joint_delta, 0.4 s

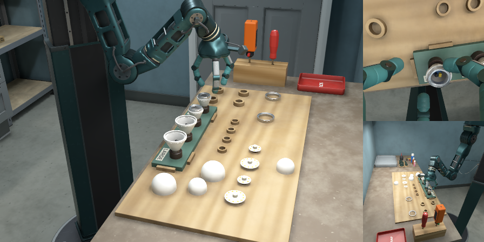R joints -57 8 127 25 -103 152, 230 312 113, 0 -1 -100, 14 -99 1, 60, tips 0 -38 152, 33 19 152, -33 19 152. Torso joints 719. Base. Camera 1313 -286 642, -81 36 -47, 42 91 -3

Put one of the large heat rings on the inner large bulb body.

R428620302488577480504t500499500i502501500m498501500 B500500500
